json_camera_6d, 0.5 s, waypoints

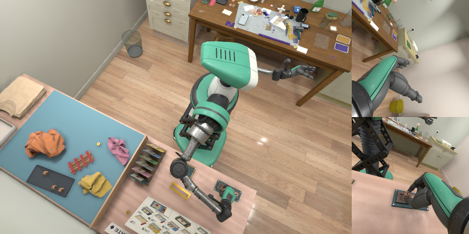R 290 449 1215, -8 16 98, 67 -72 17, 5, tips 16 32 124, 16 59 125, 7 45 63, -10 43 56, -22 42 51. L 892 -290 1283, 86 36 -36, -51 64 -57, 96, tips 15 12 123, 21 -106 124, 4 -106 125, -13 -107 122, -28 -104 102. Base. Camera 1390, -1 -41 -91
{"right": {"position": [0.290, 0.449, 1.215], "rotation": [-0.736, -0.674, 0.053, 0.672, -0.720, 0.175], "gripper": 0.005, "thumb": [0.016, 0.032, 0.124], "index": [0.016, 0.059, 0.125], "middle": [0.007, 0.045, 0.063], "ring": [-0.010, 0.043, 0.056], "little": [-0.022, 0.042, 0.051]}, "left": {"position": [0.892, -0.290, 1.283], "rotation": [-0.027, -0.678, -0.735, -0.507, 0.643, -0.574], "gripper": 0.096, "thumb": [0.015, 0.012, 0.123], "index": [0.021, -0.106, 0.124], "middle": [0.004, -0.106, 0.125], "ring": [-0.013, -0.107, 0.122], "little": [-0.028, -0.104, 0.102]}, "base": [0.000, 0.000, 0.000]}

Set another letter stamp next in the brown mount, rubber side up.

{"right": {"position": [0.290, 0.444, 1.256], "rotation": [-0.845, -0.535, -0.013, 0.518, -0.824, 0.229], "gripper": 0.000, "thumb": [0.018, 0.049, 0.119], "index": [0.019, 0.044, 0.119], "middle": [0.007, 0.045, 0.063], "ring": [-0.010, 0.044, 0.056], "little": [-0.022, 0.042, 0.051]}, "left": {"position": [0.892, -0.290, 1.283], "rotation": [-0.027, -0.678, -0.735, -0.507, 0.643, -0.574], "gripper": 0.096, "thumb": [0.015, 0.012, 0.123], "index": [0.021, -0.106, 0.124], "middle": [0.004, -0.106, 0.125], "ring": [-0.013, -0.107, 0.122], "little": [-0.028, -0.104, 0.102]}, "base": [0.000, 0.000, 0.000]}
